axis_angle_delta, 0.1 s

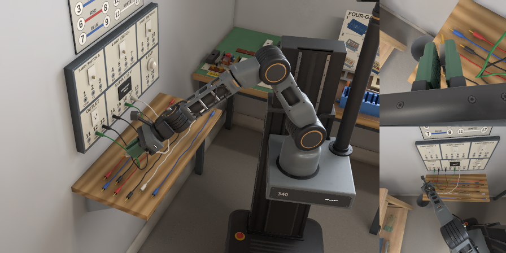R 253 -570 191, 27 -75 -60, -92 -39 7, 11. Base. Camera 1388 -236 1213, -78 -10 -62, -15 99 3

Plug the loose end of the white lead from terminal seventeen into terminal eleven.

position: -0.9 -2.2 0.0; rotation: -0.06 -0.05 -1.00 9.0; gripper: 0.0
base: 0.0 0.0 0.0
